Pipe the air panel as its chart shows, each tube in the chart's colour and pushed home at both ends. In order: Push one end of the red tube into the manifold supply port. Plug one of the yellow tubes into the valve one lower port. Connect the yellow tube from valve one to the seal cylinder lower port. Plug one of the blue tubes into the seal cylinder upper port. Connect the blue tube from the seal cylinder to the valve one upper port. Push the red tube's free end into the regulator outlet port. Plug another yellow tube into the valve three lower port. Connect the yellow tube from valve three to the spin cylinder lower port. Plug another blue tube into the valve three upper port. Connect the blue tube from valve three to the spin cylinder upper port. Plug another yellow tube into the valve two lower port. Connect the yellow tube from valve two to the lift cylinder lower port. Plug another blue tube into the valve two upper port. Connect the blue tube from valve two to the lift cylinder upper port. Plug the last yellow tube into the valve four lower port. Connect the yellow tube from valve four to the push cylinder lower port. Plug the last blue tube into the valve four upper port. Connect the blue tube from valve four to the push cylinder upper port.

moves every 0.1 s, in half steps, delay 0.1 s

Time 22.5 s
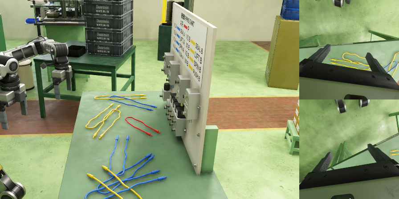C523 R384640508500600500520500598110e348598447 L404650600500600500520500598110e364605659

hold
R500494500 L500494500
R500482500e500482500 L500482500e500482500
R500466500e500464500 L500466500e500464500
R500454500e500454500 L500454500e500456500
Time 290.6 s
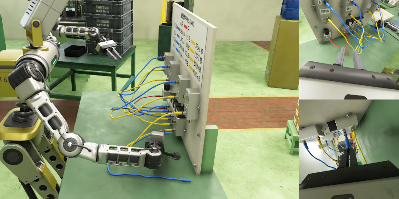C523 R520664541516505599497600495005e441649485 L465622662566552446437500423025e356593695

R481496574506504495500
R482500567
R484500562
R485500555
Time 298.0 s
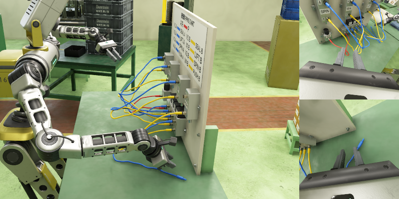C523 R530676499556573539523531408026e430633459 L465622662566552446437500423025e356593695

R503502435456514520500
R519524460473510514500
R517524484488504508500
R507510497
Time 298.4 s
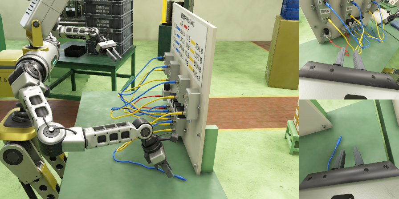C523 R530677484547588506511502401026e434629460 L465622662566552446437500423025e356593695

hold
R500500500
hold
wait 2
R500506520499502498500
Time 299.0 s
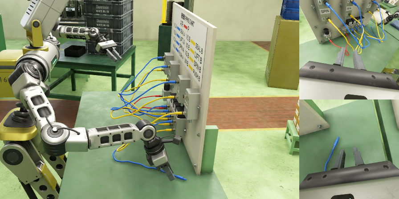C523 R530679484546588505511500401026e436629461 L465622662566552446437500423025e356593695

R501512541500504496500
R500516557500506496500
R500516559501506497500
R501514555501506497500
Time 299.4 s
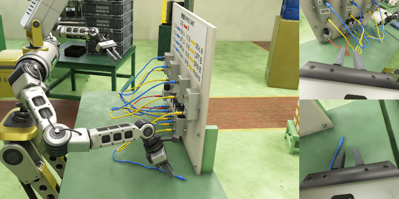C523 R531681491549587504508500400026e437631463 L465622662566552446437500423025e356593695

R501512546501504497500
R501508526499502498500
hold
hold
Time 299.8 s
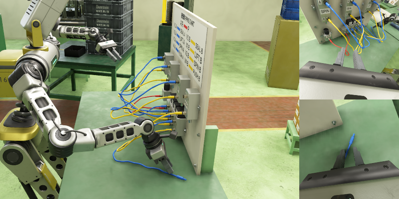C523 R531683501550586502504500400026e439635467 L465622662566552446437500423025e356593695

hold
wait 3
R511514500500494504507
R521528502501490506500
R519532503500492504500
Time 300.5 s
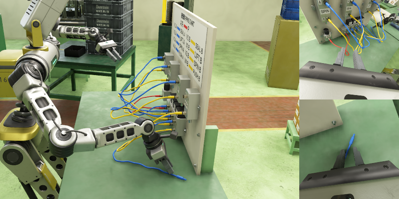C523 R532684500549587503506500400026e440635468 L465622662566552446437500423025e356593695

R509530500
R502518499
hold
R500502500501500502500
